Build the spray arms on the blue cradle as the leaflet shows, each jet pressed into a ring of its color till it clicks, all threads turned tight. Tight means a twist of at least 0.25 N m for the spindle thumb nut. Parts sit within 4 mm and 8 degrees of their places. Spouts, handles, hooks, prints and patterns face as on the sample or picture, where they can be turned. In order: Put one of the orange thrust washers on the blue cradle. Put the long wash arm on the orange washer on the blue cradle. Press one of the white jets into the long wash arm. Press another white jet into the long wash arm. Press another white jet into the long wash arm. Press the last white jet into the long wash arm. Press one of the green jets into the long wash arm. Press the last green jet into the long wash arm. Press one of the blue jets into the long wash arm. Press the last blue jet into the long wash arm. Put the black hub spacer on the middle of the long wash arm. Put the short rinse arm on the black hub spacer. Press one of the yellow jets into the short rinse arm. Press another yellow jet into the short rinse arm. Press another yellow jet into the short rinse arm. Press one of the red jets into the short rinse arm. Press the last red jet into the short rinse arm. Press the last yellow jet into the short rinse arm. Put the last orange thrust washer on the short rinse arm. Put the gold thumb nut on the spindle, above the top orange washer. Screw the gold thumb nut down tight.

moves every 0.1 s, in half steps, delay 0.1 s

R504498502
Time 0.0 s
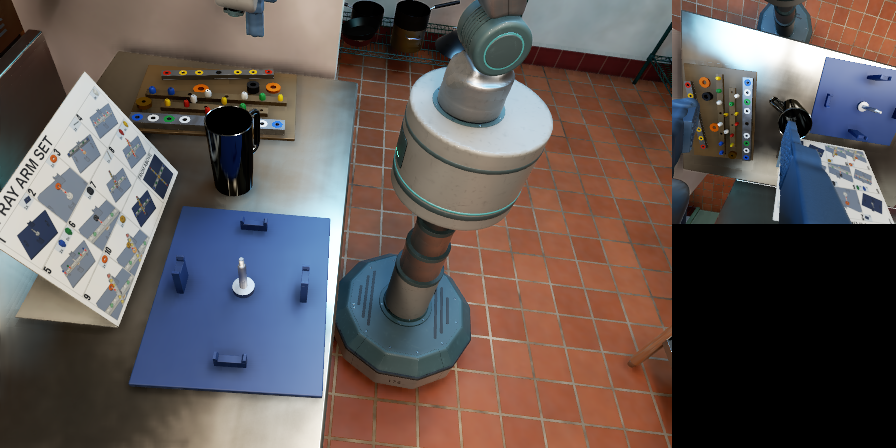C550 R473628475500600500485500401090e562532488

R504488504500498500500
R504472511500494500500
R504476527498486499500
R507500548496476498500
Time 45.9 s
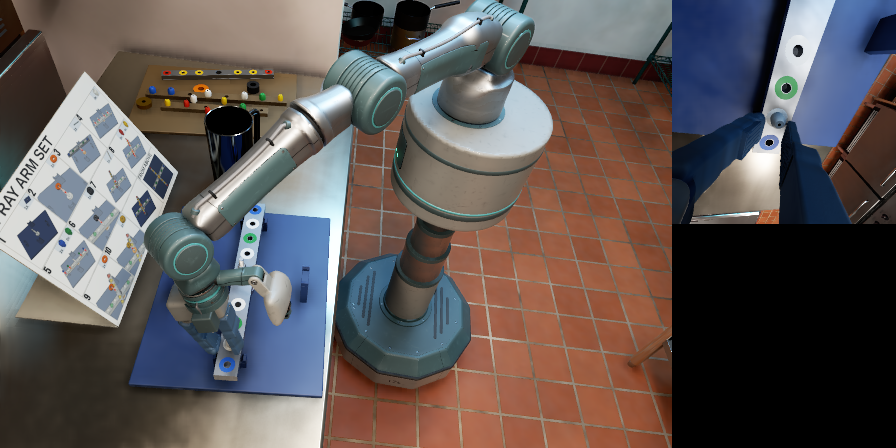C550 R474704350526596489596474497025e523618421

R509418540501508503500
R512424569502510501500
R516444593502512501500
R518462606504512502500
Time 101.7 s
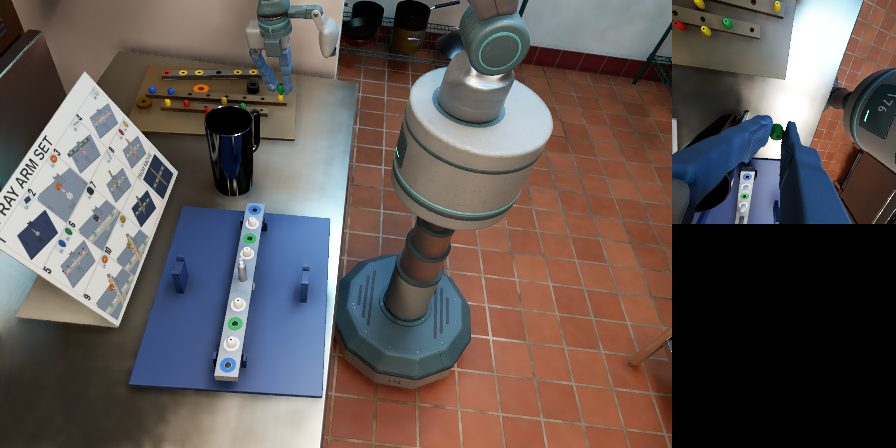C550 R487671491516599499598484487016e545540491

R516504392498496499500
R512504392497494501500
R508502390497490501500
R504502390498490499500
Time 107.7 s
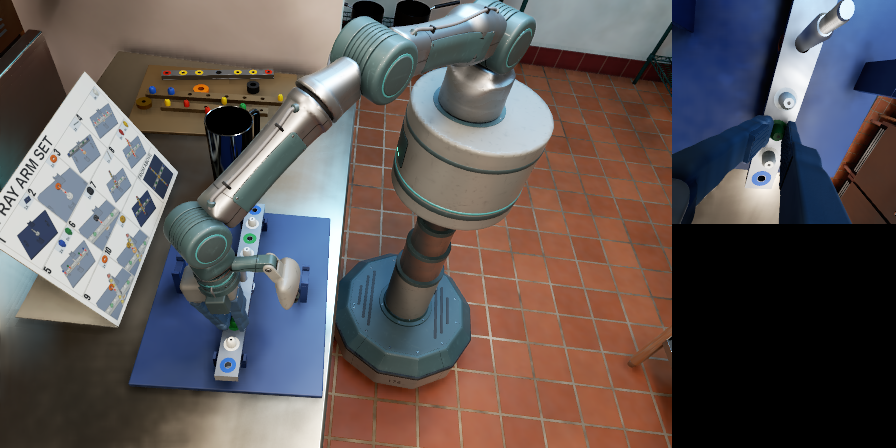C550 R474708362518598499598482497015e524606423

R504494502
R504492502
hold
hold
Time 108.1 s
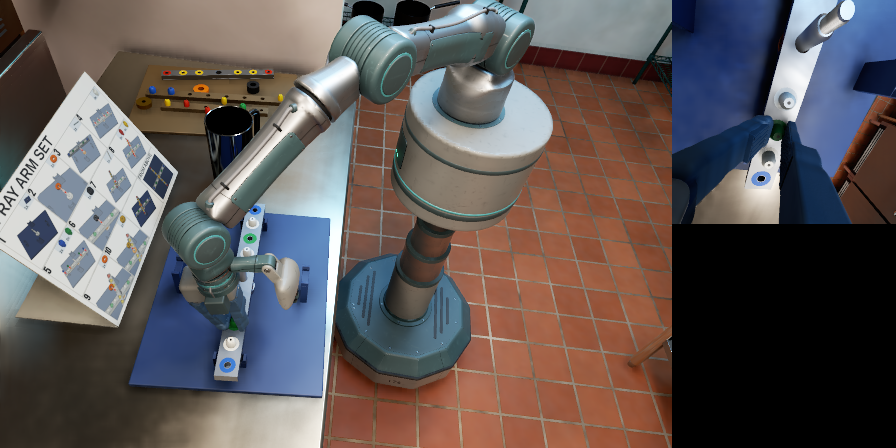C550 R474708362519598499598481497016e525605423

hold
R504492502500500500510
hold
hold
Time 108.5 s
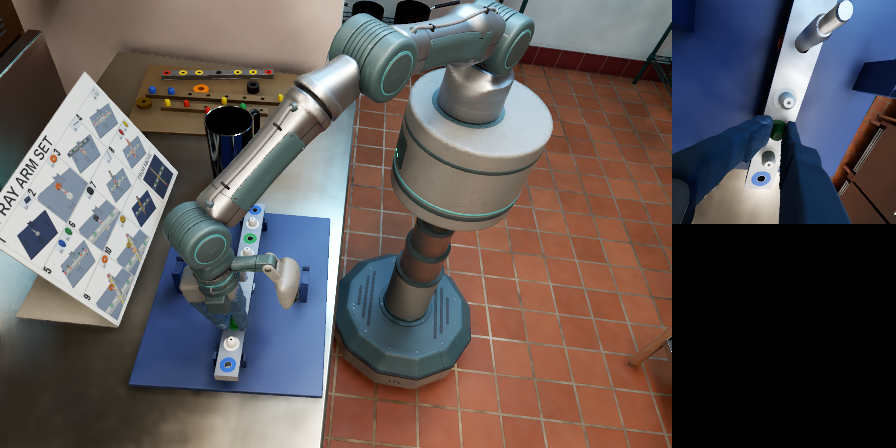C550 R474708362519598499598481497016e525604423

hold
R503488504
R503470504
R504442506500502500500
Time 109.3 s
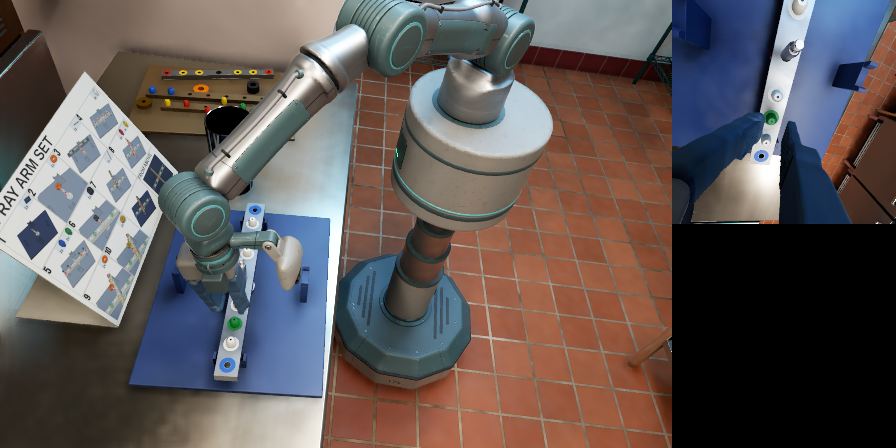C550 R474694364519598498598481493026e527591427

R515448595500524500500
R517468605500520500500
R517484609501518498500
R518494610503518499500
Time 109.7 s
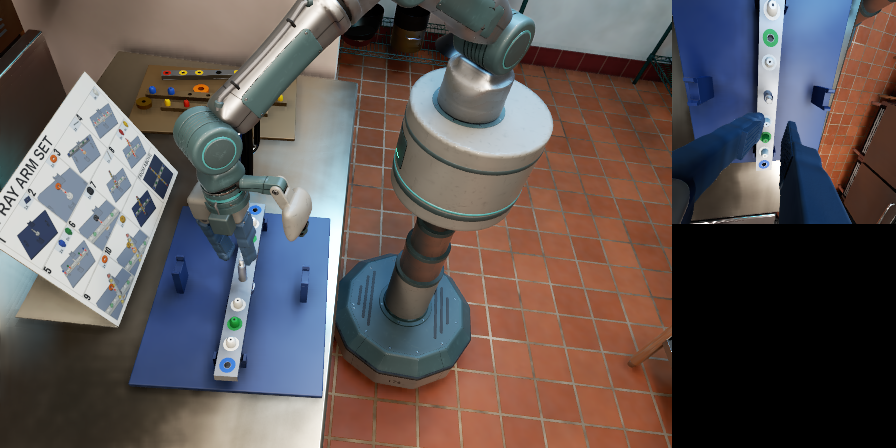C550 R477681380518598494596481477026e530570439

R521500609503518499500
R527502607502518501500
R531504607502518501500
R536502606501516498500
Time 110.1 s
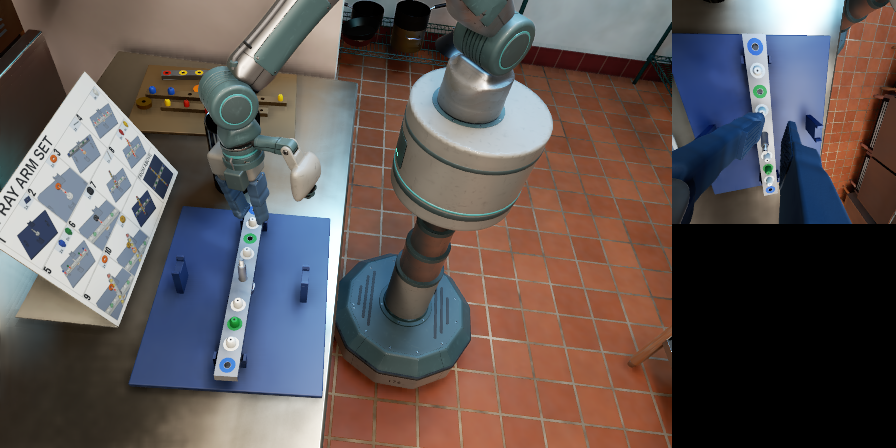C550 R481681406517598492591481463026e533559452

R540502603501512498500
R545504601503514499500
R551504599503518499500
R556504598502520501500
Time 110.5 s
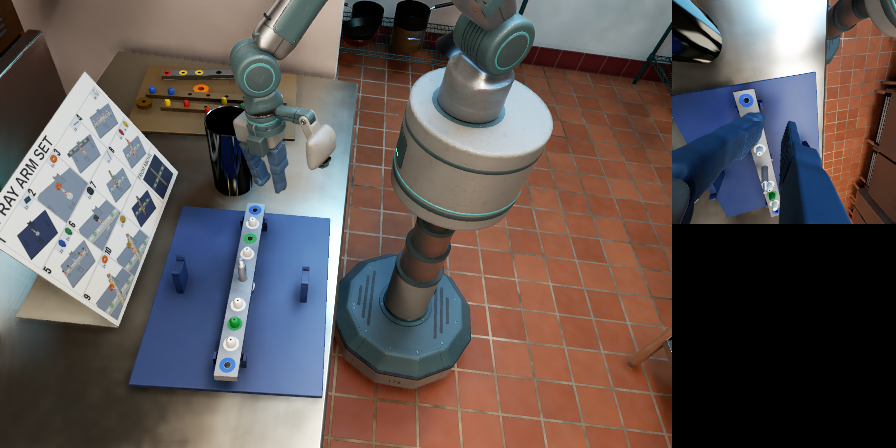C550 R488682428516598490586481453026e537550463

R560506595500522500500
R561506593501524498500
R558506594503524499500
R550506597503524499500
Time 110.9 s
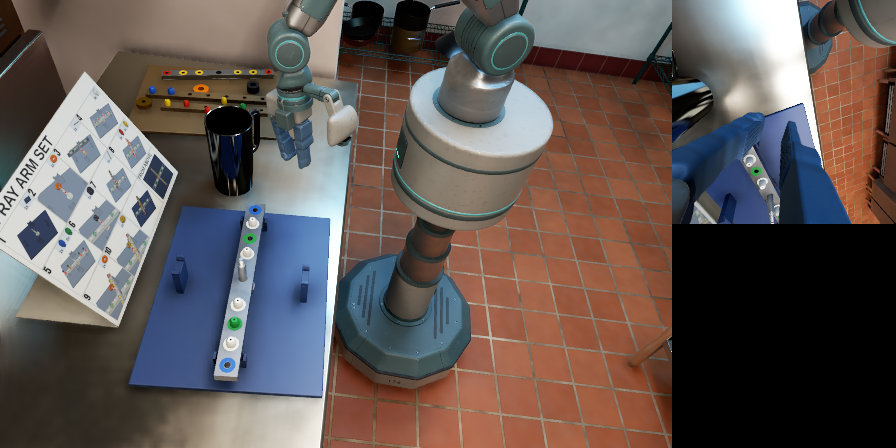C550 R500684448514598488577481440026e543543474

R536506601502526501500
R516506606500526500500
R495506607501520498500
R474506605503514499500
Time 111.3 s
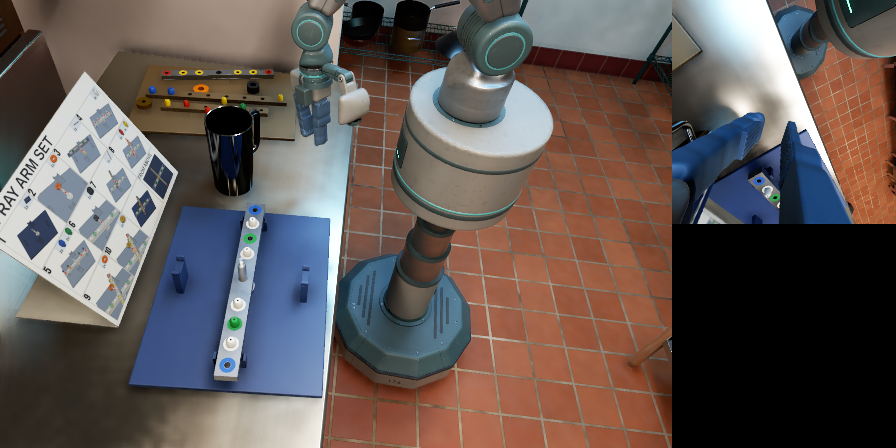C550 R507686466512598486566482428026e546539485

R457506599503512499500
R444506593502512501500
R433506589502512501500
R425504583502512501500
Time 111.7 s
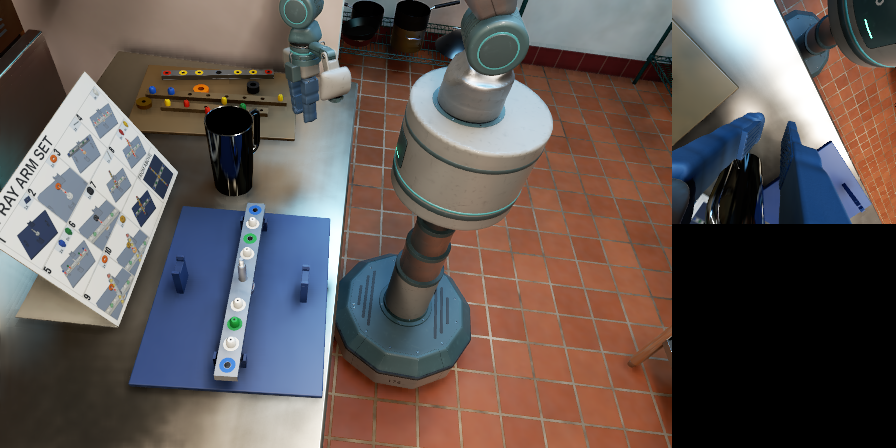C550 R499687490511598484557481420026e541542496

R420504578503512499500
R417506575502510501500
R417508572504510502500
R419512571504512502500
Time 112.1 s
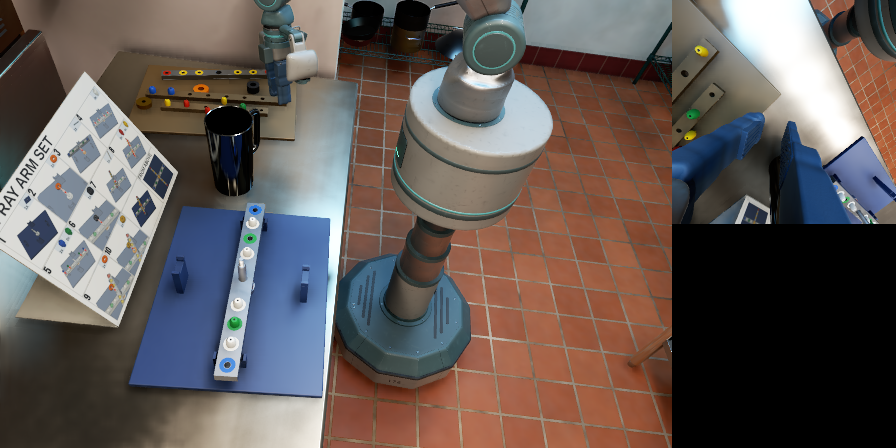C550 R483689507510598483550481415026e532549506

R420518570502514501500
R424528567502514501500
R431540562501512503500
R447548547501510503500
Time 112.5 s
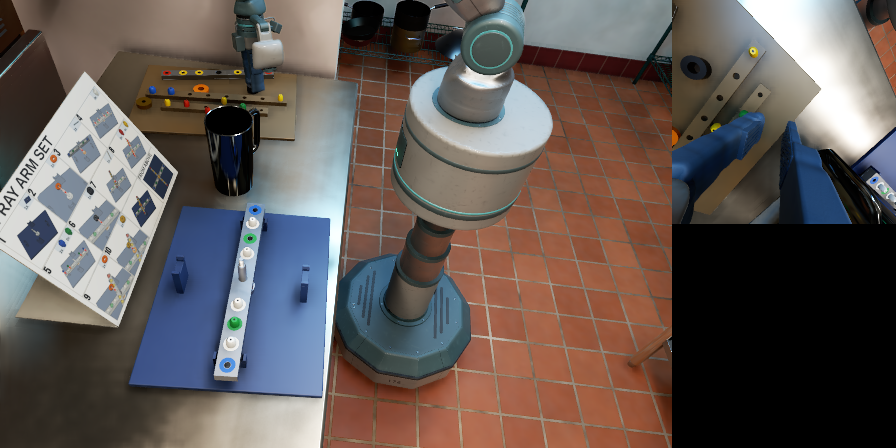C550 R466693522509598483541481411026e523560514

R468554529501508503500
R485548512
R496536503
R501520498502500501500
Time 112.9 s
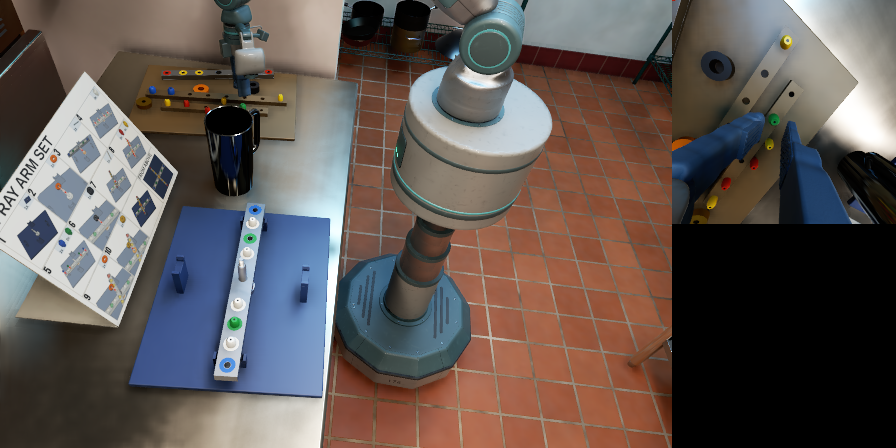C550 R457704529507598483536481409026e515571519

hold
hold
hold
hold
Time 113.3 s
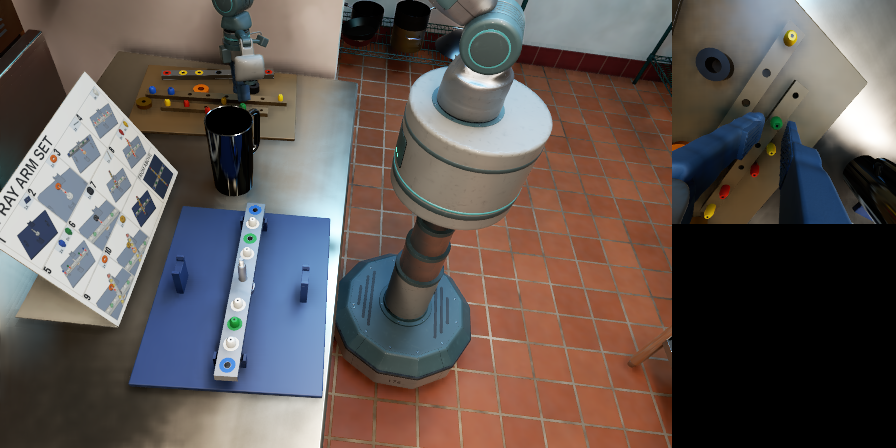C550 R457707529507598483536482409026e514573519

hold
R502498496
R501498494
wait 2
R503498499
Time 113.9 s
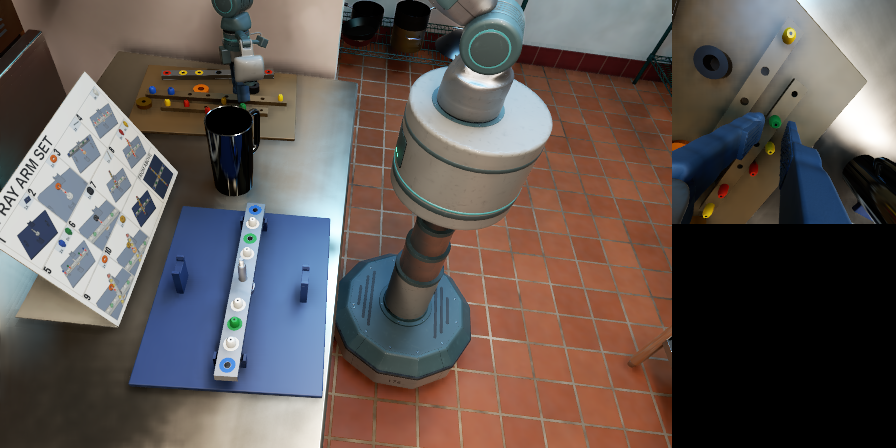C550 R457707529507598483536482409026e514573519

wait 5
R502510496
R502524492
R502530492500502500500
R502528496
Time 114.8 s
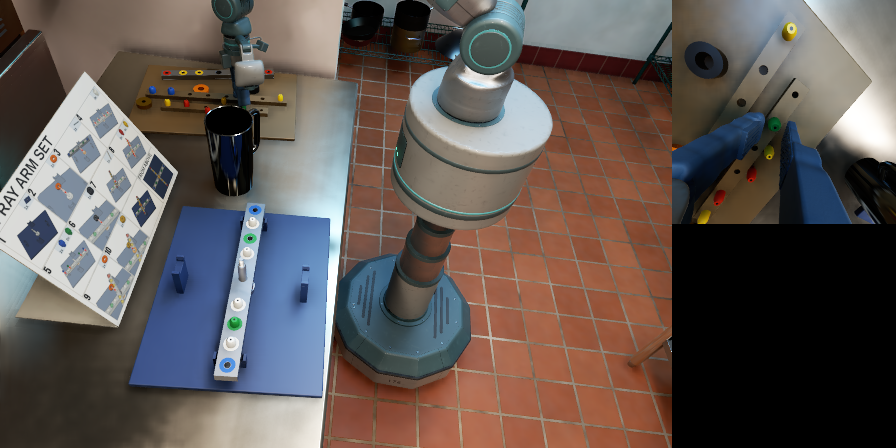C550 R457711528507598483536482409026e513574519

R502522501
R501514503499500502500
hold
hold
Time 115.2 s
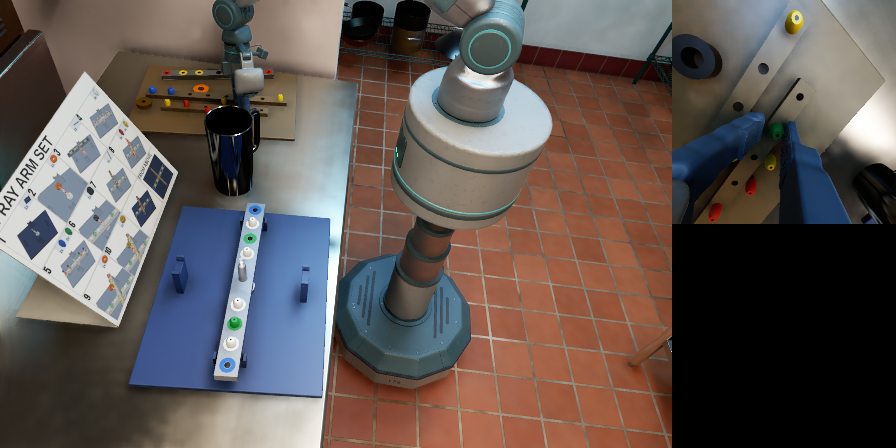C550 R457715528506598483536482408026e511578520

R500500500
R500500500500500500481
hold
hold
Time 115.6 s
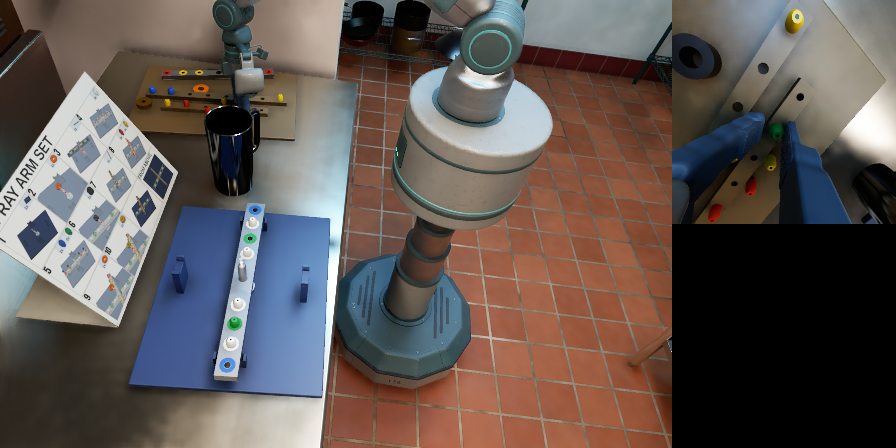C550 R457715528506598483536481408026e511578520

hold
hold
hold
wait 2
R501496498502514501500
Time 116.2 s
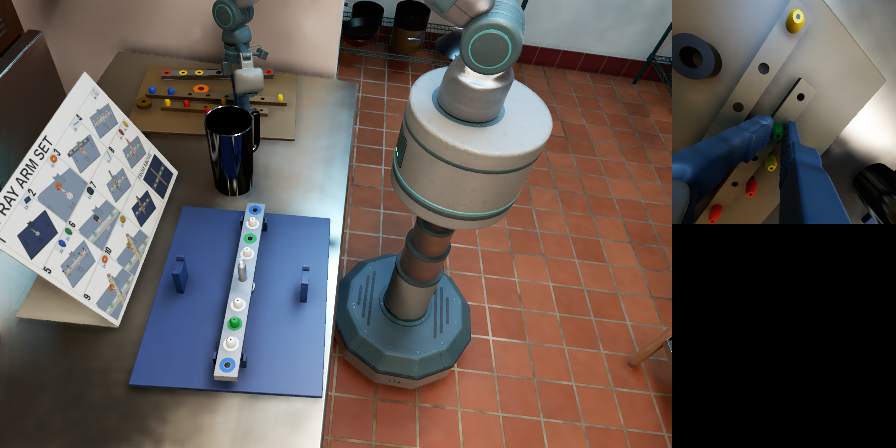C550 R457715528507598482536481409016e511578520

R498494499502532501500
R496494498500554500500
R496492498500570500500
R496492500502578501500
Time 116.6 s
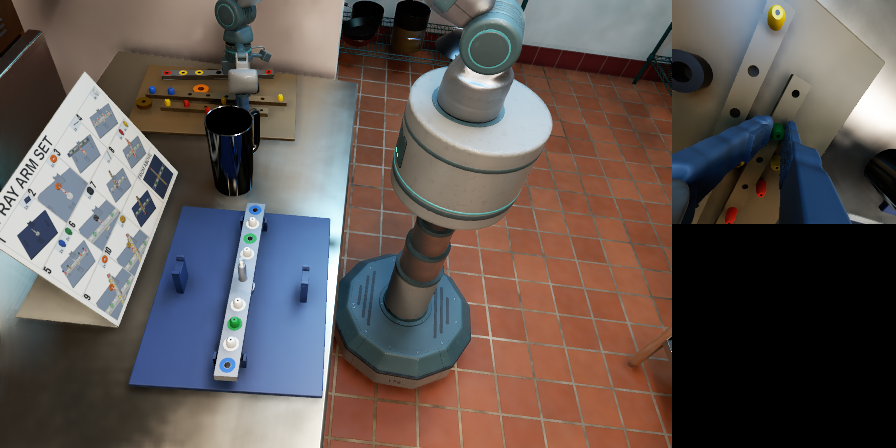C550 R456715528503598481515481403016e511577520

R496492500502580501500
R495492502502582501500
R495492502500584500500
R496492504500584500500
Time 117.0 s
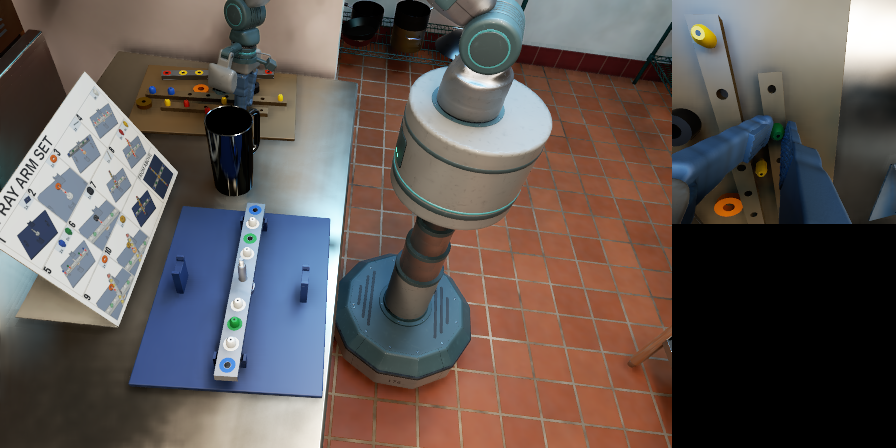C550 R455715528492598483459481411016e513574520

R496492504501584498500
R497490505503584499500
R497490505502584501500
R499490506500582500500
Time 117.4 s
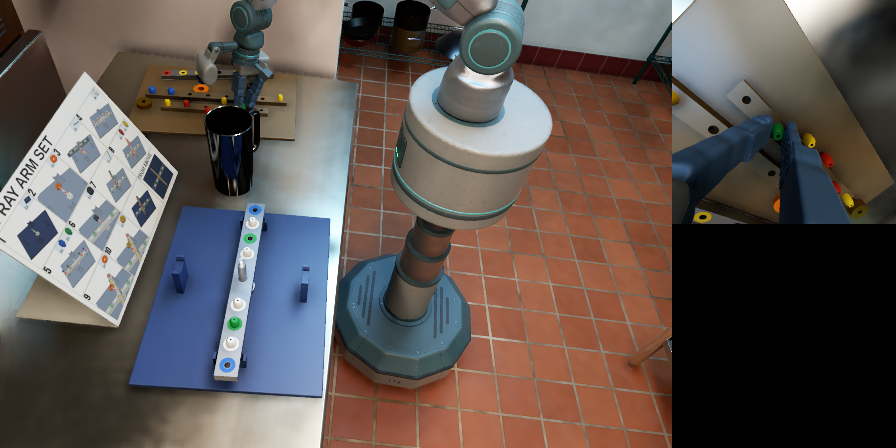C550 R454715529484598491415482451016e514572518

R501490507500582500500
R502490505500580500500
R502490505502576501500
R503492504500562500500
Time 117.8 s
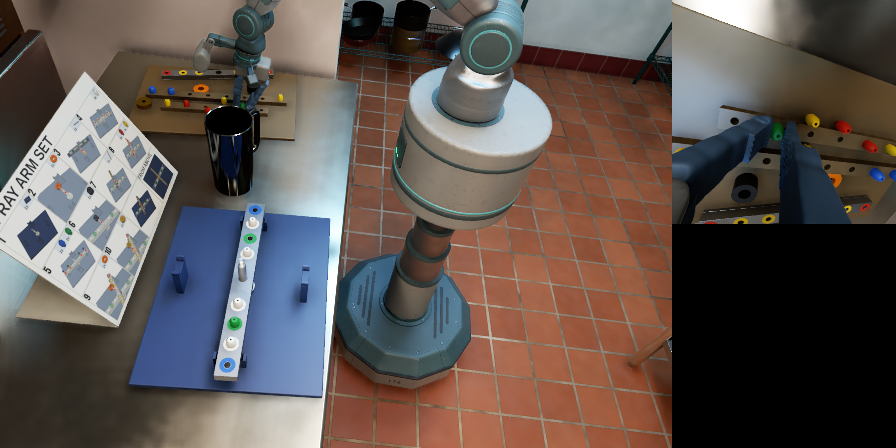C550 R454715530481598500402481500016e515570515

R503492504500544500500
R502492501500524500500
hold
R503492499500502500500
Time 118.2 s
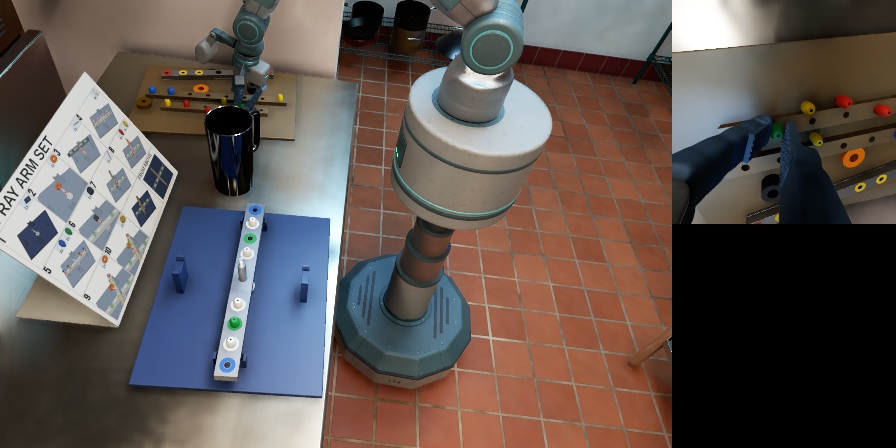C550 R454714531483598508410481538016e514570513

hold
hold
R501492498500484500500
R500494496500464500500
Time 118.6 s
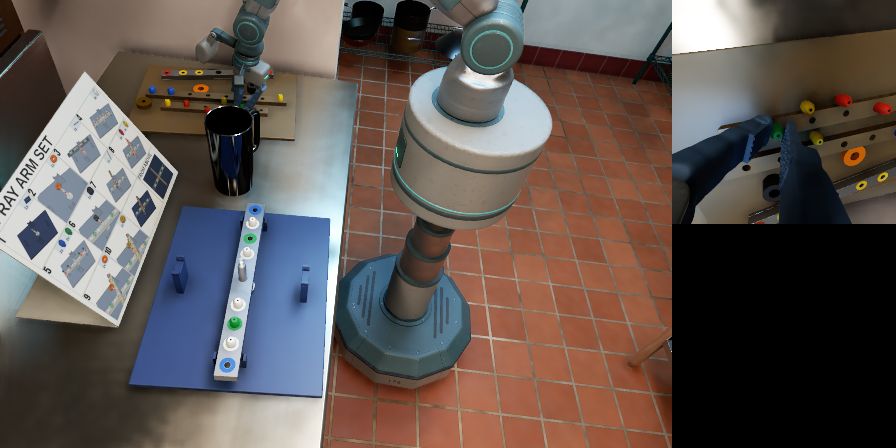C550 R454714531483598508410481538016e514570513

R501494494500442500500
R502494492500428500500
R502492492500418500500
R504494491498412499500
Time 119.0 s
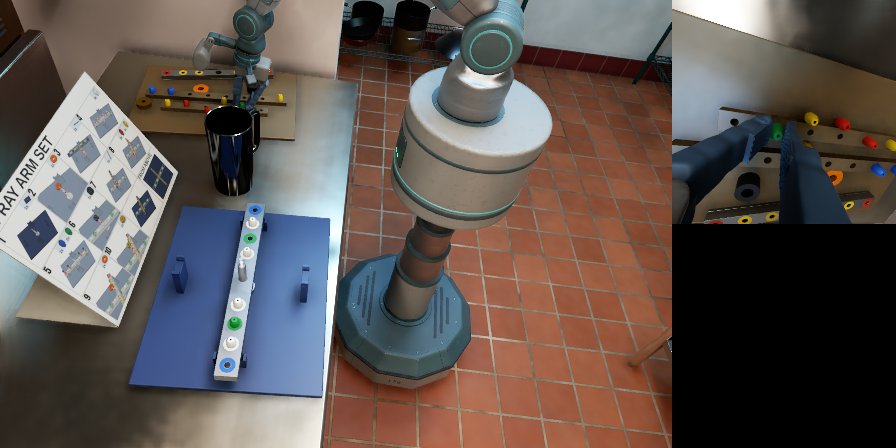C550 R454714530481598500402481496015e515570515

R504494491500408500500
R504494491500406500500
R506494492500406500500
R506494492500406500500
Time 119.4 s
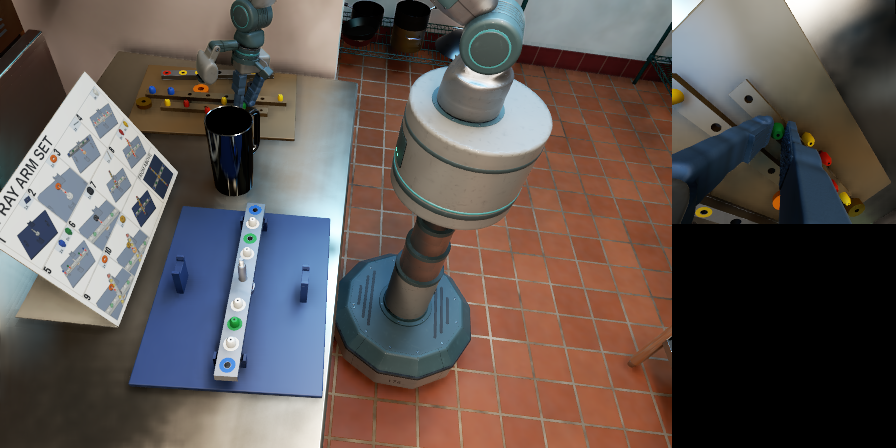C550 R454714529486598489425482437015e515571518

R508494493499406502500
R509494496499406502500
R509494496500406500500
R511494496500406500500
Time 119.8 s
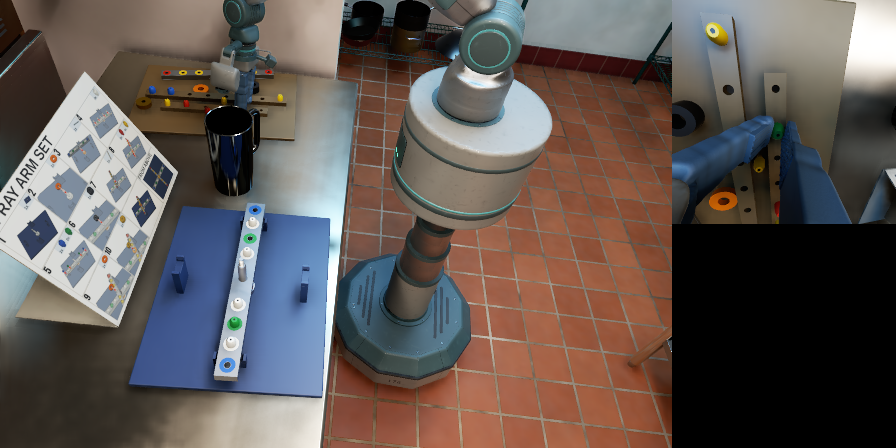C550 R456714528496598482482481403015e514574520

R510494498500406500500
R512494499500406500500
R511494501500408500500
R511494501501414498500
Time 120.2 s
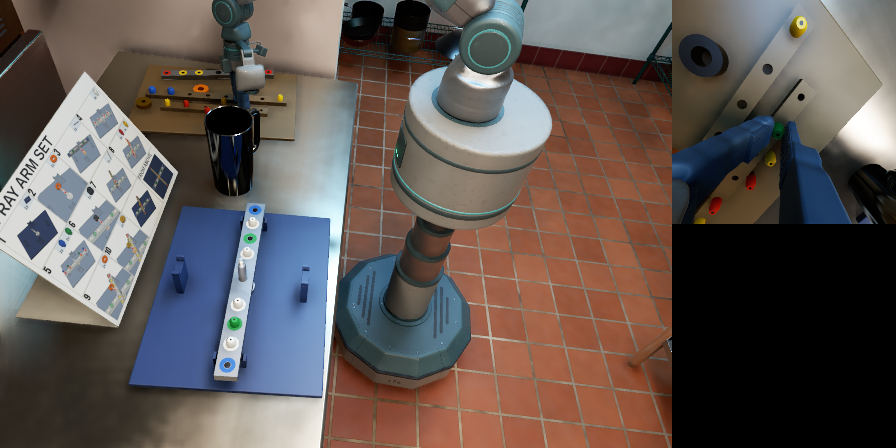C550 R457713528508598484546482413014e512577520

R508494502501428498500
R509494500500446500500
R507494499500468500500
hold
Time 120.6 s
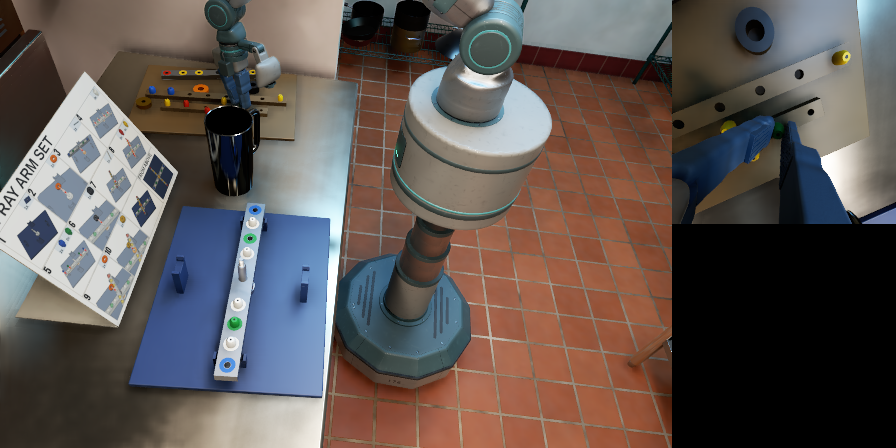C550 R458713529514598489581482443014e510578518

hold
R505476498
R506452496
R504418496500500500500
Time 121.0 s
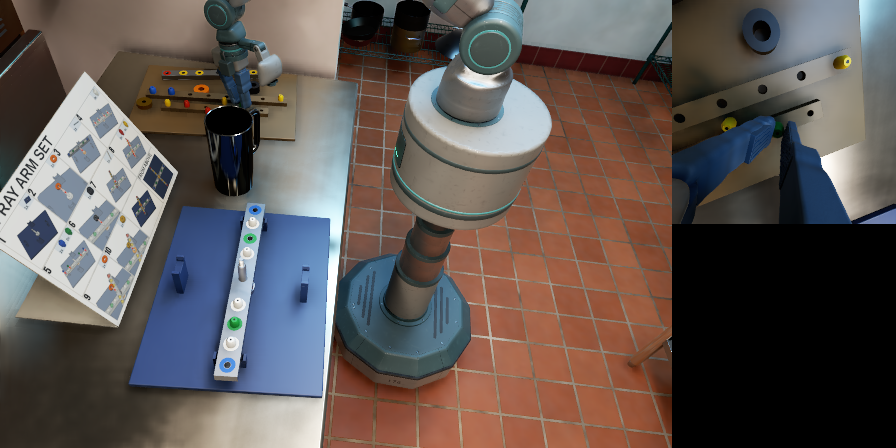C550 R458711529515598490582482446005e510578517

R508406493501498498500
R505436494
R503476495
hold
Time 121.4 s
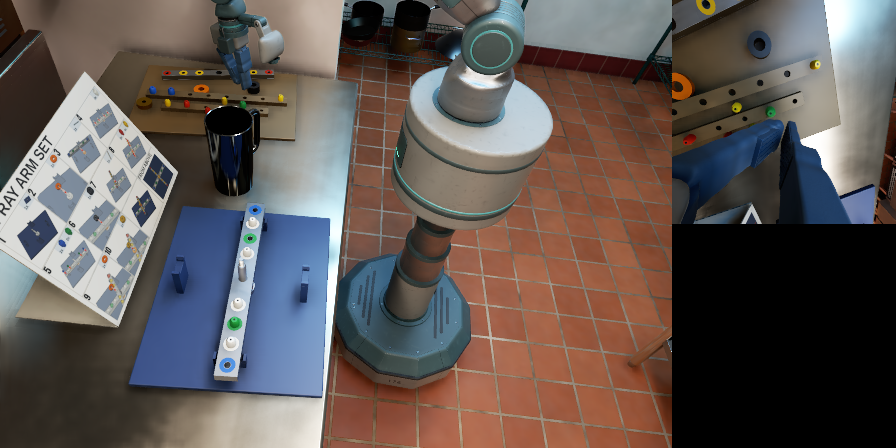C550 R459696528515598490582482446003e516568515

R502500501500500500500
hold
hold
hold
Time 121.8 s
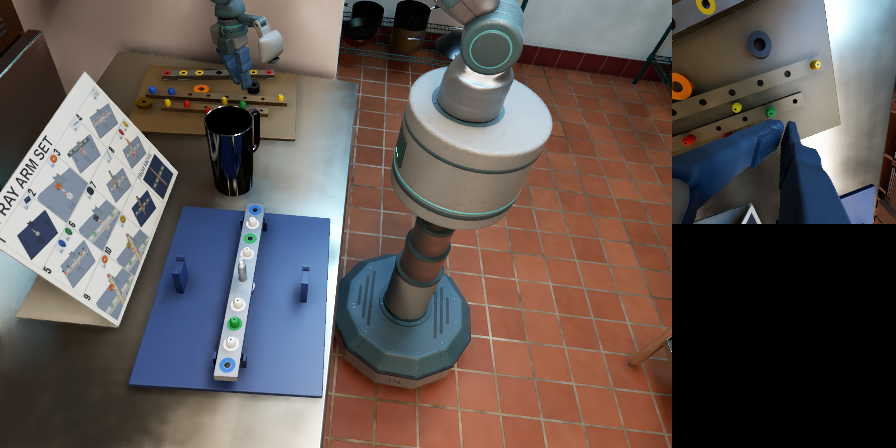C550 R459696528515598490582482446003e516568515

R502512501500496500522
R501526503500494500500
R500536504500492500500
R500536504500490500500
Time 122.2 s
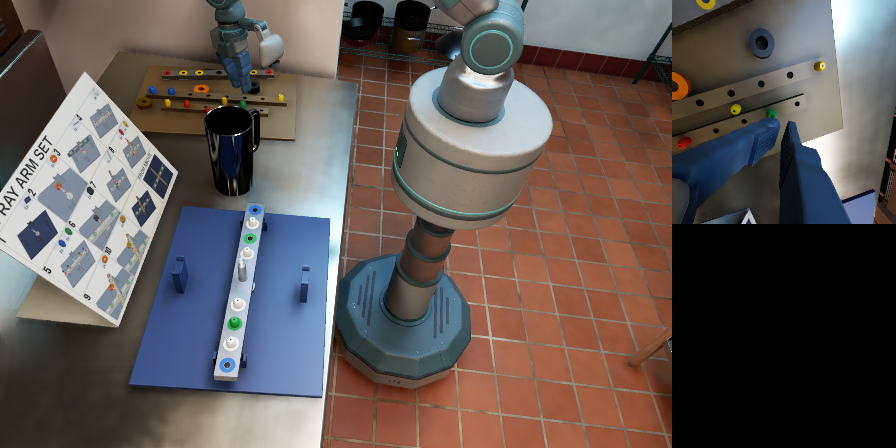C550 R459700529516598491584482449017e515569515

R503528504500492500500
R502518501499496502500
R502508501499498502500
hold
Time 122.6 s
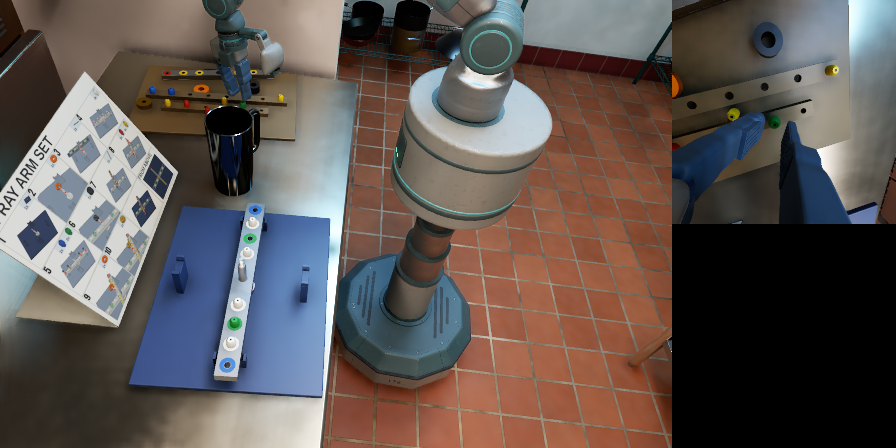C550 R459706529516598491586482453025e512574516

hold
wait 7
R504510496
R505522494
R504528493
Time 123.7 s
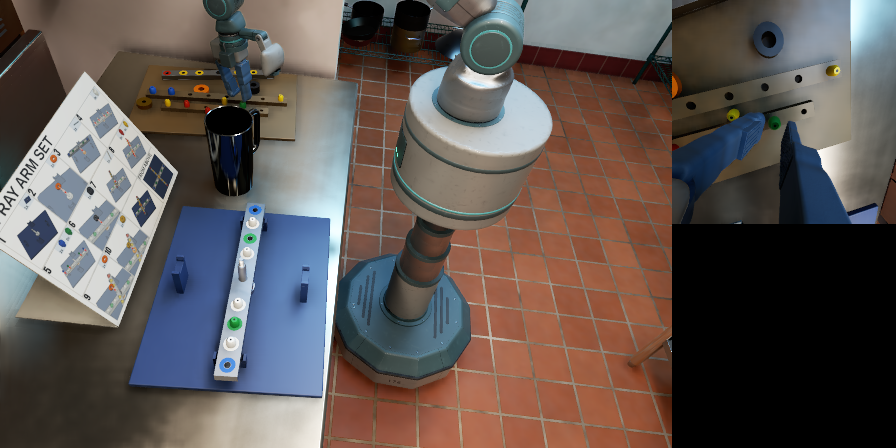C550 R459707529516598491586482453025e512574516

R502526496
R501520498
R500514500
R500506500502500501500
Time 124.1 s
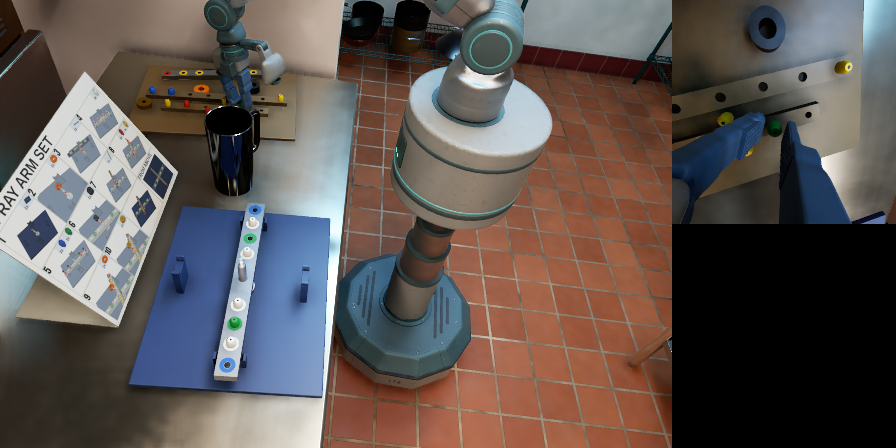C550 R459713529516598491586482453025e510578517

hold
hold
R503496499500500500481
hold
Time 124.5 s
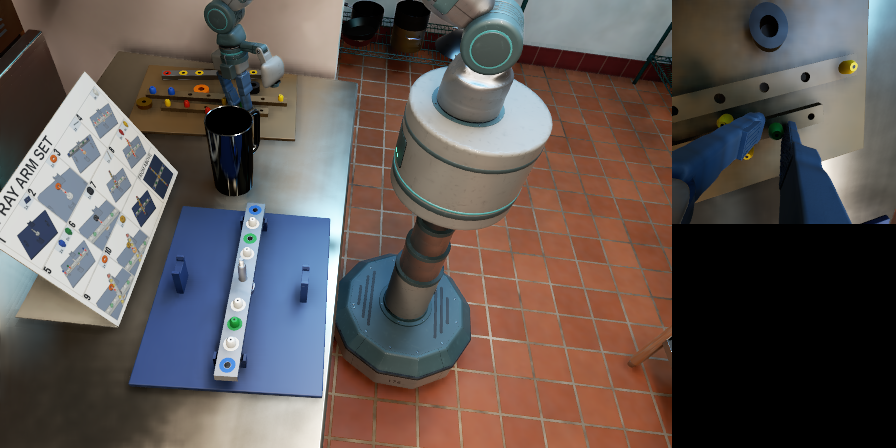C550 R459714529516598492586482453025e509579516

hold
hold
R503498499
hold
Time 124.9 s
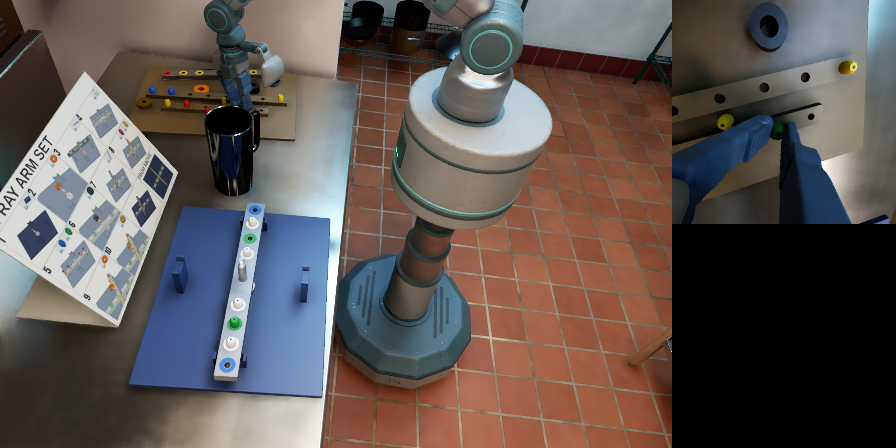C550 R459714529516598491586482453016e509579517

hold
R501496498500516500500
R499494497500532500500
R498494495500552500500
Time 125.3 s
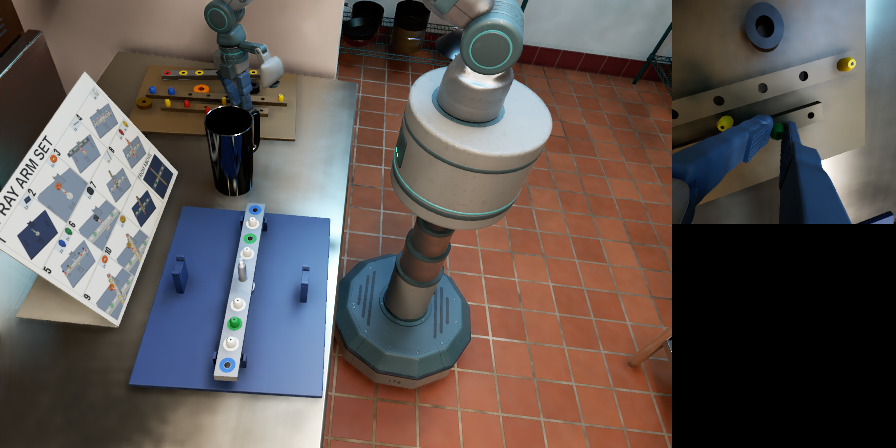C550 R459714529515598490583482447016e510579517

R498494495500568500500
R496494496500578500500
R496492496500582500500
R495492497502584501500
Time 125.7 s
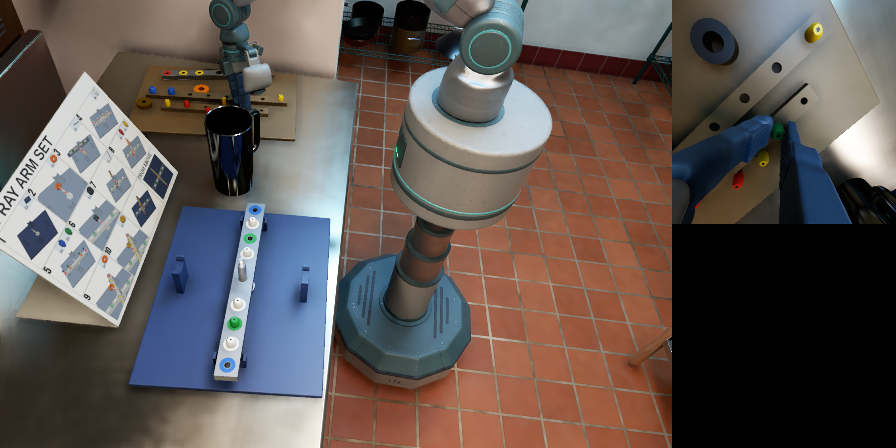C550 R458714528510598484554481418016e511578519

R495492497502584501500
R494492499500584500500
R496494500500582500500
R495498502500578500500
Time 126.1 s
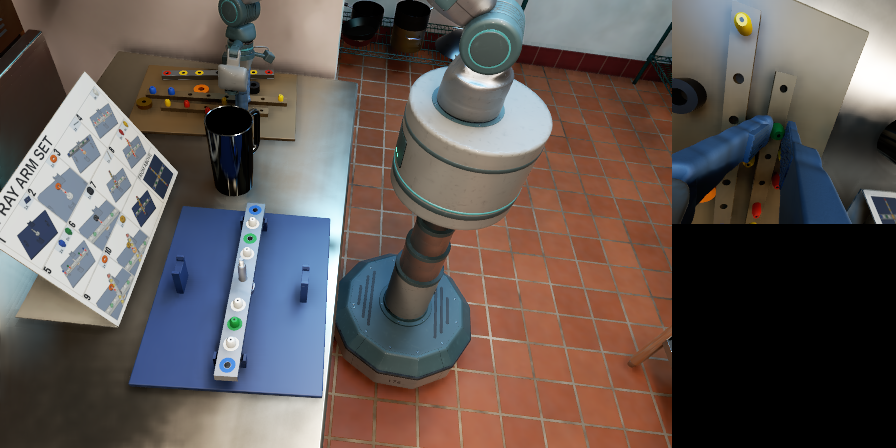C550 R456713528498598482488482402016e513575520

R496496500500574500500
R497496501500560500500
R500496500500542500500
R500498500500522500500
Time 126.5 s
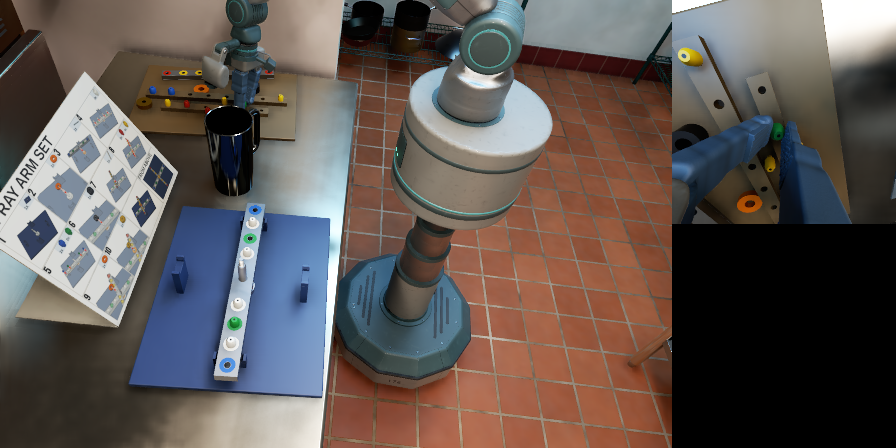C550 R455713528490598484444482419016e515572520

R501498498500508500500
hold
hold
R503478499
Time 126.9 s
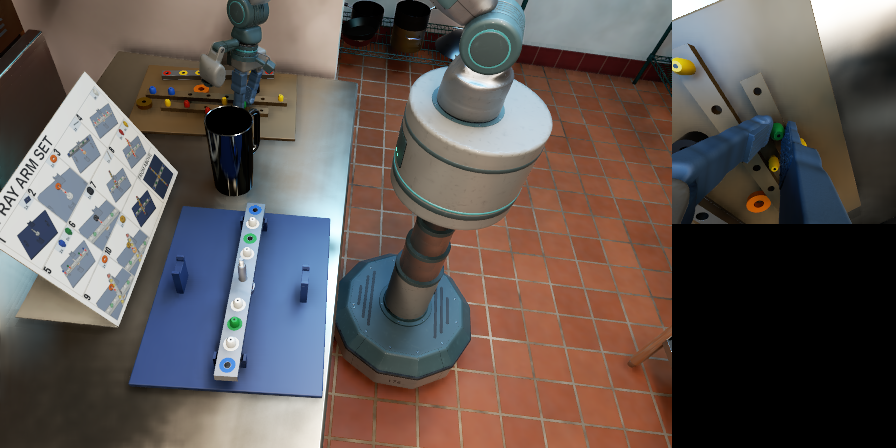C550 R455713528489598485439481423016e515572520

R503454499502502501500
R504426497500506500500
R504408496500512500500
R504394491500516500500
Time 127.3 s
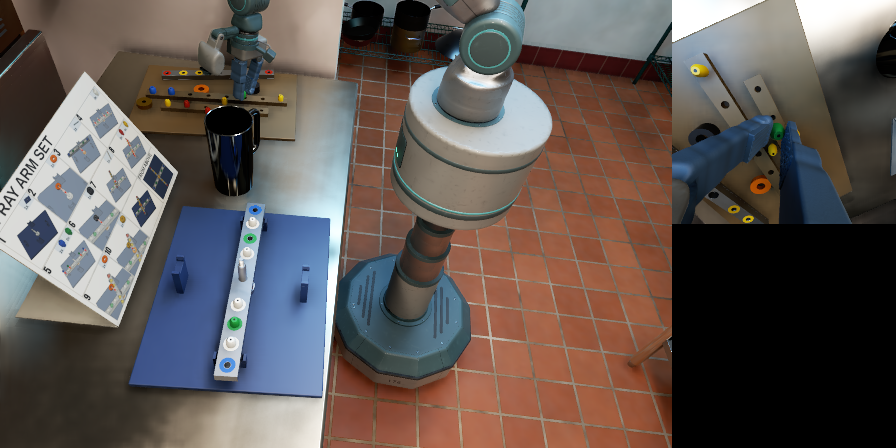C550 R455702528488598486436481425016e519566518

R507390486498520499500
R513390479498520499500
R517394471498522499500
R525402454500524500500
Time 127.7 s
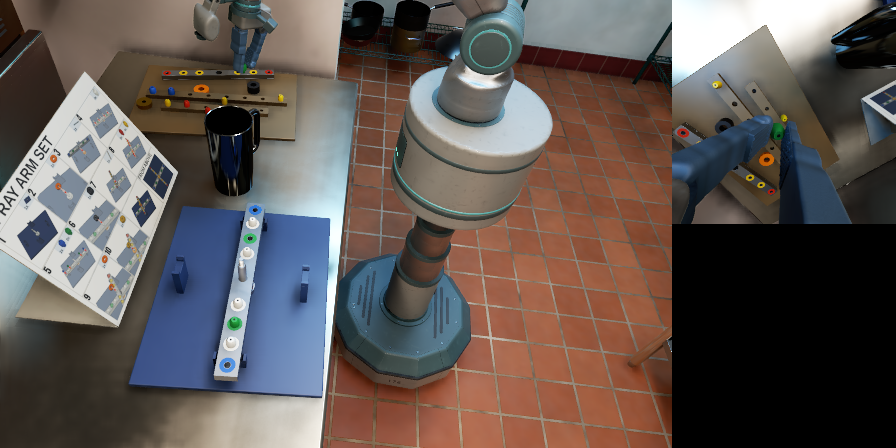C550 R457679525486598487426481435016e530552513

R534416441500524500500
R543442423498524499500
R548468410498522499500
R547488403498520499500
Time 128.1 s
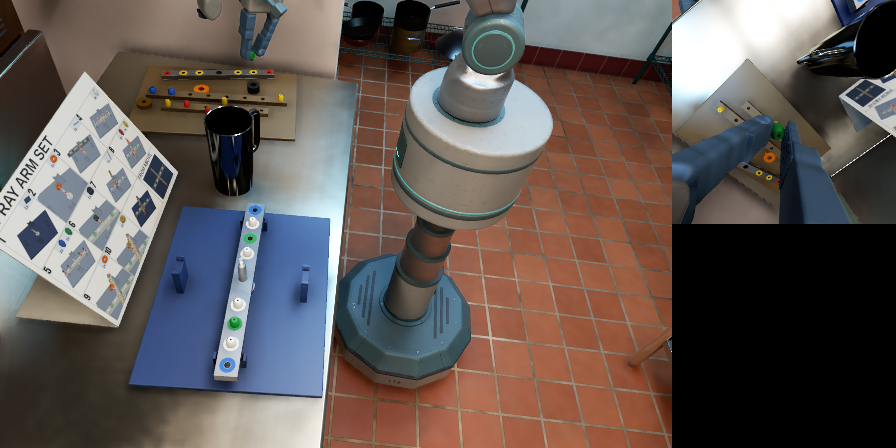C550 R464664511484598489416481450015e545540504

R542496398498518499500
R533496395497514501500
R522494395497510501500
R506488391497510501500
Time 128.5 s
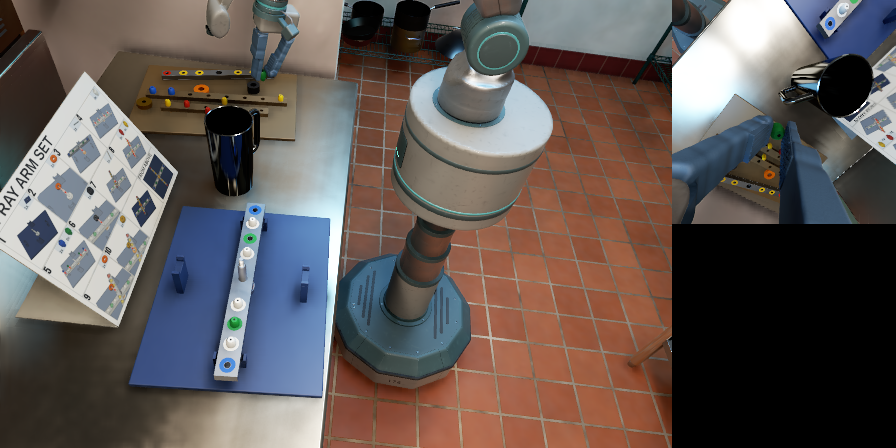C550 R472664490482598491410480460015e552536495

R491486393497510501500
R480484394497510501500
R475486393497508501500
R478490393497508501500
